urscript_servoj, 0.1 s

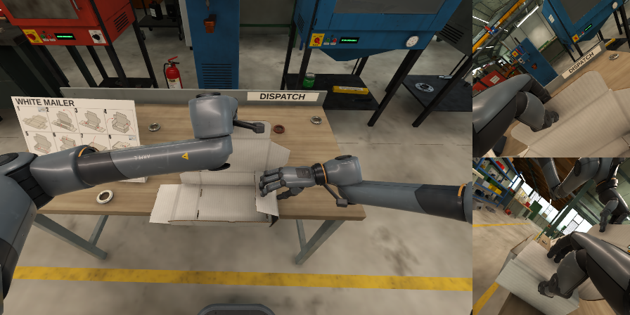R joints 49 69 -92 94 -1 47 47, 457 -113 895, 0 55 -83, -1 83 55, 51, tips 17 13 124, 27 80 125, 6 80 125, -16 80 121. L joints 56 46 -64 123 19 -84 81, 571 17 1071, 26 -2 -97, -96 6 -26, 0, tips 17 -37 123, 24 -51 124, 6 -51 124, -13 -51 122. Torso joints 713. Base. Head 0 50. Camera 127 0 1464, 64 0 -77, 0 -100 0
servoj([0.8543, 1.2129, -1.6121, 1.6403, -0.0110, 0.8226, 0.8188]) # right
rq_move(120) # right
set_thumb([0.017, 0.013, 0.124]) # right
set_index([0.027, 0.080, 0.125]) # right
set_middle([0.006, 0.080, 0.125]) # right
set_ring([-0.016, 0.080, 0.121]) # right
servoj([0.9852, 0.8056, -1.1241, 2.1387, 0.3374, -1.4677, 1.4105]) # left
rq_move(255) # left
set_thumb([0.017, -0.037, 0.123]) # left
set_index([0.024, -0.051, 0.124]) # left
set_middle([0.006, -0.051, 0.124]) # left
set_ring([-0.013, -0.051, 0.122]) # left
set_torso([0.713])
set_base([0.000, 0.000, 0.0000])
set_head([0.0000, 0.8722])

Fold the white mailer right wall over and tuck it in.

servoj([0.8545, 1.2115, -1.6125, 1.6381, -0.0107, 0.8234, 0.8187]) # right
rq_move(122) # right
set_thumb([0.017, 0.014, 0.124]) # right
set_middle([0.006, 0.080, 0.124]) # right
servoj([0.9583, 0.8138, -1.1525, 2.1959, 0.2496, -1.4948, 1.4474]) # left
rq_move(254) # left
set_thumb([0.021, -0.063, 0.111]) # left
set_index([0.023, -0.035, 0.117]) # left
set_middle([0.006, -0.045, 0.121]) # left
set_ring([-0.012, -0.044, 0.119]) # left
set_base([0.000, 0.000, -0.0003])
